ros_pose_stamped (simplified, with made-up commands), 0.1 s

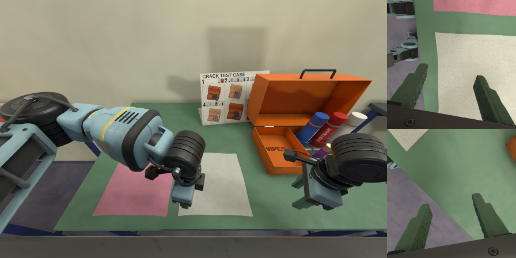R 293 -318 130, 2 0 -100, 89 -46 1, 55. L 299 17 128, 0 0 -100, 98 -21 0, 62. Base. Head 0 44. Camera 148 0 549, 72 0 -70, 0 -100 0
right_pose: {position: {x: 0.2928, y: -0.3178, z: 0.1301}, orientation: {x: 0.854, y: 0.521, z: 0.007, w: 0.003}}
right_gripper: {position: 0.0548}
left_pose: {position: {x: 0.2991, y: 0.0172, z: 0.1279}, orientation: {x: -0.777, y: -0.630, z: -0.001, w: 0.001}}
left_gripper: {position: 0.0622}
base: {forward: 0.0000, left: 0.0000, turn_left: 0.000}
head: {pan: 0.001, tilt: 0.769}

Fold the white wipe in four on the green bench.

right_pose: {position: {x: 0.3028, y: -0.2848, z: 0.1211}, orientation: {x: 0.818, y: 0.575, z: 0.008, w: 0.002}}
right_gripper: {position: 0.0518}
left_pose: {position: {x: 0.2971, y: 0.0212, z: 0.1189}, orientation: {x: -0.760, y: -0.650, z: -0.001, w: 0.001}}
left_gripper: {position: 0.0572}
base: {forward: 0.0001, left: -0.0002, turn_left: 0.000}
head: {pan: 0.001, tilt: 0.770}
